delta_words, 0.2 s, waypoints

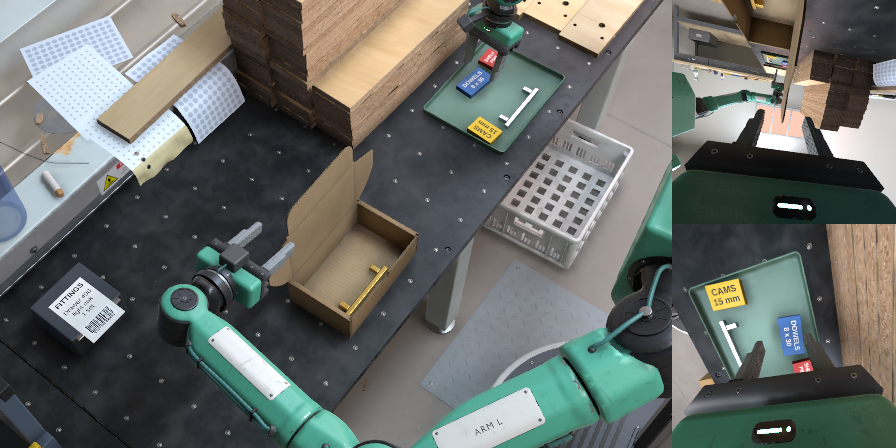R 279 1374 1276, -13 98 -12, -72 -1 69, 59. L -126 1205 748, 57 26 78, -81 0 59, 56. Base. Camera 2308, -2 84 54, 100 2 0

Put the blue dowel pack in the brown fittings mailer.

R left 4 down 25 away 6 cw 1 L right 0 B500500500
